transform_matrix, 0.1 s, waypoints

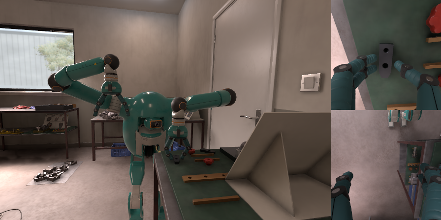R 369 -199 1083, 0 0 -100, 0 100 0, 126, tips 0 -75 146, 12 74 147, -12 74 147. L 456 98 895, -2 -2 -100, 16 99 -2, 33, tips 0 26 145, 12 -25 147, -12 -25 146. Base. Camera 1124 -63 1178, -98 15 -10, 15 99 2
right matrix: -1.000 0.000 -0.001 0.369 0.000 1.000 0.000 -0.199 0.001 0.000 -1.000 1.083; gripper: 0.126; thumb: 0.000 -0.075 0.146; index: 0.012 0.074 0.147; middle: -0.012 0.074 0.147
left matrix: -0.987 0.160 -0.017 0.456 0.160 0.987 -0.018 0.098 0.014 -0.021 -1.000 0.895; gripper: 0.033; thumb: 0.000 0.026 0.145; index: 0.012 -0.025 0.147; middle: -0.012 -0.025 0.146
base: 0.000 0.000 0.000

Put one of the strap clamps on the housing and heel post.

left matrix: -0.986 0.163 -0.016 0.456 0.163 0.986 -0.020 0.098 0.013 -0.022 -1.000 0.889; thumb: 0.000 0.025 0.145
